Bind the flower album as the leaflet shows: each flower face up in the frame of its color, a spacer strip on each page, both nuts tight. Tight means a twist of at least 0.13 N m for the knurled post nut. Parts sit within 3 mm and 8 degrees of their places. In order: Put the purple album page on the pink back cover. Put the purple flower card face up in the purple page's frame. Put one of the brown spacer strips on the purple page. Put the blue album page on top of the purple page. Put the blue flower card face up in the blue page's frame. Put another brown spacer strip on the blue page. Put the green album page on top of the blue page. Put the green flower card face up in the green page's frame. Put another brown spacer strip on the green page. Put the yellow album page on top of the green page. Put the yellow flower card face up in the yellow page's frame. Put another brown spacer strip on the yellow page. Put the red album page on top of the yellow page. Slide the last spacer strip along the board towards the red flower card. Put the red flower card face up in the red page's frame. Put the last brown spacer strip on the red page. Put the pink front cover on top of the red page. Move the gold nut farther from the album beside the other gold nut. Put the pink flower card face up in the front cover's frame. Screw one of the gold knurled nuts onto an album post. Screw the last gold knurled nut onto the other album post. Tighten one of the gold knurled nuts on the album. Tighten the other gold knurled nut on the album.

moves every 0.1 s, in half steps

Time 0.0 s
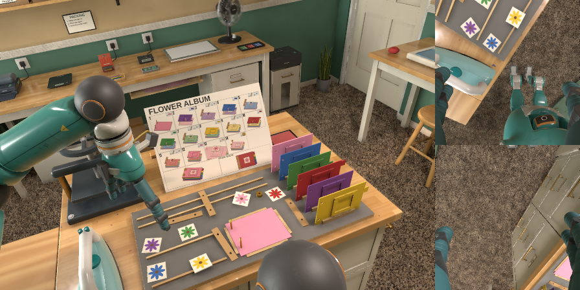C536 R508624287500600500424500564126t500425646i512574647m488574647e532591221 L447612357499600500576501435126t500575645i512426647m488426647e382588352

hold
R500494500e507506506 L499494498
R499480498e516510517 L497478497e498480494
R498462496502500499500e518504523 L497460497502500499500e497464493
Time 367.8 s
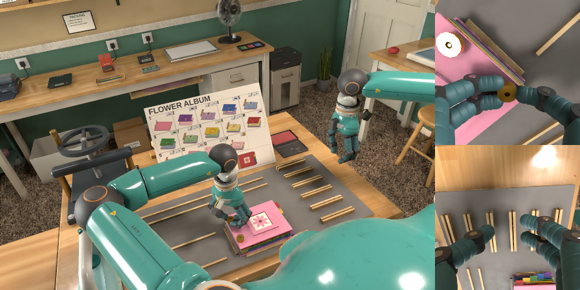C536 R576655436500600500534500406029t500476645i512523646m488523647e643599404 L489678398500600500413500549011t500516629i512488630m488489630e428611356

L503500499502612501500t500494497i500505498m500505498
L501500498502612501500
L501498498499612502500
L500500500499612502500
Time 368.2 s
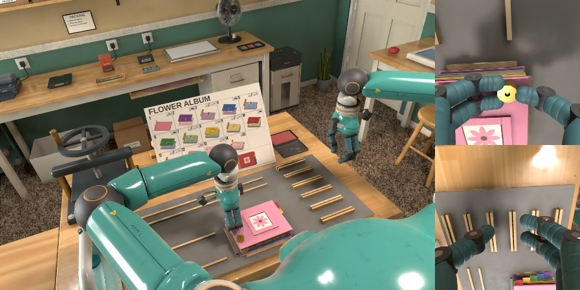C536 R576654436500600500534500406029t500476645i512523646m488523647e643599404 L489678398500600500477500597010t500516629i512489630m488489630e428611357

L502500501502612501500
L500500500502612501500e499496497
L500500500502612501500
L500500500500612500500
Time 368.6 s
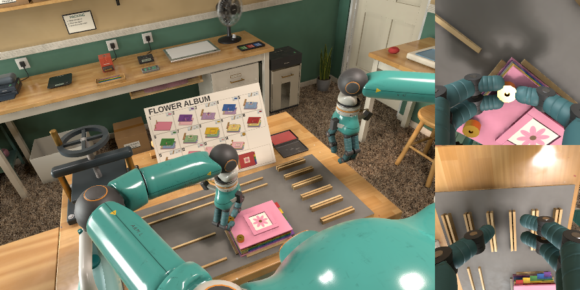C536 R576654436500600500534500406029t500476645i512523646m488523647e643599404 L490678398500600500556500583010t500516629i512489630m488489630e428611357

L500500500500612500500
L500500500502614501500
L500500500502614501500
L500500500500612500500
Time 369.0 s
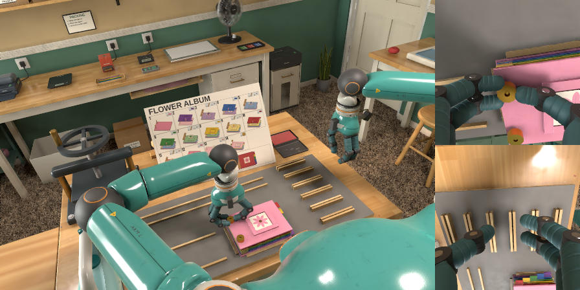C536 R576655436500600500534500406029t500476645i512523646m488523647e643599404 L490678398500600500600500503010t500516629i512489630m488489630e428612356

L500500500499612502500e502494501
L500500500502612501500
L500500500502612501500
L500500500500612500500
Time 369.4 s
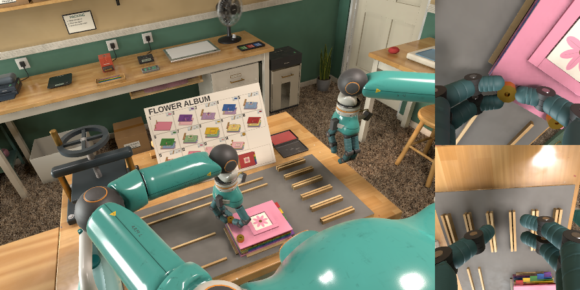C536 R576655436500600500534500406029t500476645i512523646m488523647e643599404 L490678398500600500577500436010t500516629i512489630m488489630e428612356

L500500500499612502500
L500500500500612500500
L500500500500612500500
L500500500502612501500e500496500
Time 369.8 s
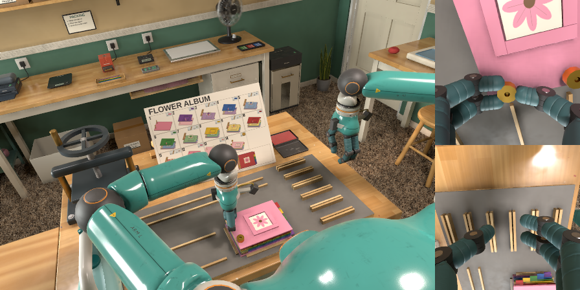C536 R576655436500600500534500406029t500476645i512523646m488523647e643599404 L489678398500600500495500400010t500516629i512489630m488489630e428613356

L500500500502612501500
L500500500500612500500
L500500500499606502500
L502500501499566502500
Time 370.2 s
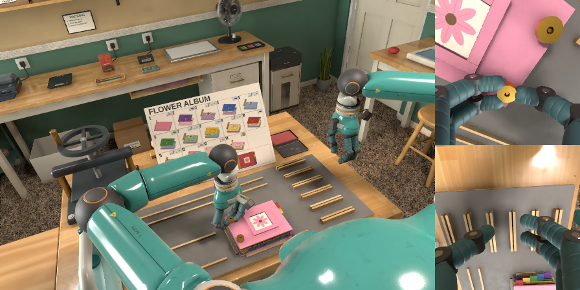C536 R576655436500600500534500406029t500476645i512523646m488523647e643599404 L489678398500600500426500432010t500516629i512489630m488489630e428612356

L502500501500524500500
hold
hold
L500500500500498500500t500496499i500503499m500504498
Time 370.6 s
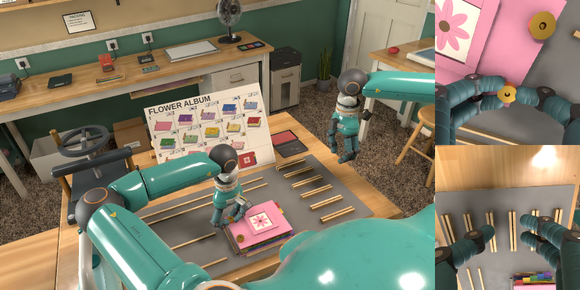C536 R576655436500600500534500406029t500476645i512523646m488523647e643599404 L489678398500600500424500435010t500516629i512489630m488489630e428613357

L500500500500494500500t500499499i500501499m500501499
L500498500500492500500t500501500i500499500m500499500
L500496500500484500500t500502500i500498500m500498500
L500496500500448500500t500503500i500496500m500497500
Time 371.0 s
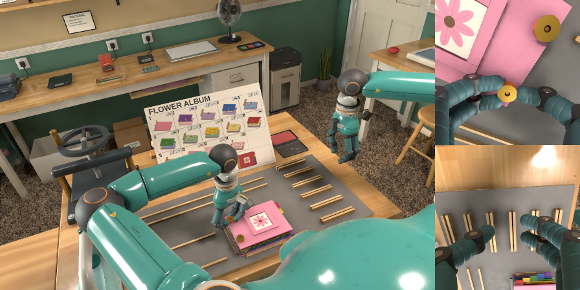C536 R576655436500600500534500406029t500476645i512523646m488523647e643599404 L490678398501600500428500430013t500518629i512488630m488488631e428612356

L500498500500410500500t500504500i500496500m500496500e502492501
L500500500500392500500
L500500500498388499500t500500499i500497500m500496500
L500500500498388499500t500499500i500497500
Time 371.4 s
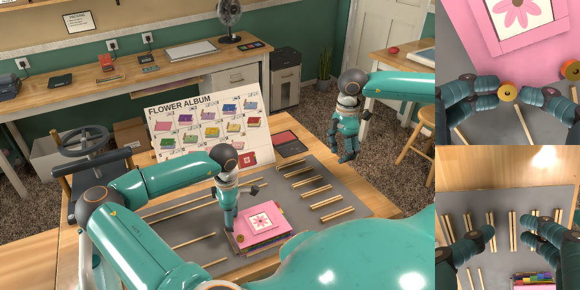C536 R576655436500600500534500406029t500476645i512523646m488523647e643599404 L490678398500600500504500400021t500521629i512483630m488483631e428612357

L500500500500388500500
L500500500500388500500
L500500500501388498500e500494500
L500502500501388498500
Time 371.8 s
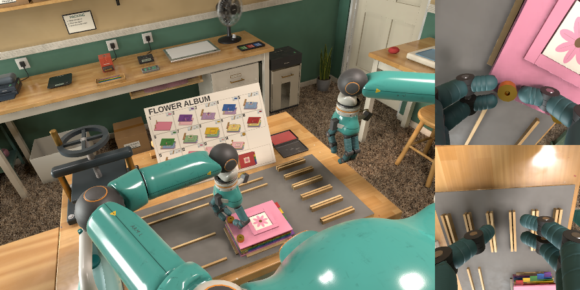C536 R576655436500600500534500406029t500476645i512523646m488523647e643599404 L490678398500600500569500428021t500520629i512482630m488482631e428611357

L500500500498388499500
L500500500498388499500
L500500500500388500500
L500500500500388500500
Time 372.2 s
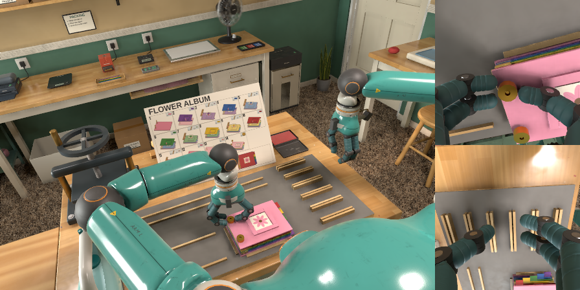C536 R576655436500600500534500406029t500476645i512523646m488523647e643599404 L489678398500600500599500513021t500520629i512482630m488482631e428612357

L500500500500388500500e500494500
L500500500501388498500
L500500500501388498500
L500500500498388499500
